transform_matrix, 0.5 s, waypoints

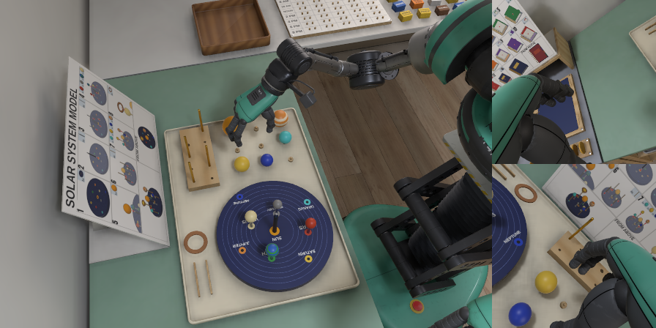R 513 -299 132, -1 1 -100, 100 8 -1, 70, tips 15 4 125, 23 89 125, 6 90 126, -10 40 66, -21 39 59. L 404 252 320, 0 -1 -100, -100 -1 0, 96, tips 15 12 123, 21 -106 124, 4 -106 125, -12 -107 122, -28 -104 102. Base. Camera 717 257 911, -17 -52 -84, -94 34 -2
right matrix: -0.079 0.997 -0.006 0.513 0.997 0.079 0.007 -0.299 0.007 -0.006 -1.000 0.132; gripper: 0.070; thumb: 0.015 0.004 0.125; index: 0.023 0.089 0.125; middle: 0.006 0.090 0.126; ring: -0.010 0.040 0.066; little: -0.021 0.039 0.059
left matrix: 0.011 -1.000 0.001 0.404 -1.000 -0.011 -0.006 0.252 0.006 -0.001 -1.000 0.320; gripper: 0.096; thumb: 0.015 0.012 0.123; index: 0.021 -0.106 0.124; middle: 0.004 -0.106 0.125; ring: -0.012 -0.107 0.122; little: -0.028 -0.104 0.102
base: 0.000 0.000 0.000

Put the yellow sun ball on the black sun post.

right matrix: -0.010 1.000 -0.005 0.536 1.000 0.010 -0.007 -0.409 -0.007 -0.005 -1.000 0.093; gripper: 0.069; thumb: 0.015 0.005 0.125; ring: -0.010 0.040 0.065
left matrix: 0.011 -1.000 0.001 0.404 -1.000 -0.011 -0.005 0.252 0.005 -0.001 -1.000 0.320
